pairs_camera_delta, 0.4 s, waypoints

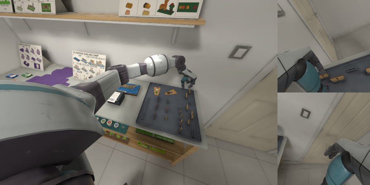R 556 38 167, 0 72 69, 74 -47 49, 119, tips 21 -14 152, 30 130 154, 6 130 155. L 416 -54 807, 8 74 67, -100 1 10, 14, tips 21 -33 154, 23 -82 155, 9 -54 92. Base. Head 48 44. Camera 640, 0 -72 -69

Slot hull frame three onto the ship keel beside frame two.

R: position x=+0 y=+0 z=+0 rotation rx=+0.0 ry=+0.1 rz=+0.0 | L: position x=+30 y=+24 z=+15 rotation rx=+0.5 ry=+1.0 rz=-0.1 grip=+1 thumb thumb_x=+0 thumb_y=+0 thumb_z=+0 index index_x=+0 index_y=+0 index_z=+0 middle middle_x=+0 middle_y=+0 middle_z=+0 | base forward=+0 left=+0 turn_left=+0.0
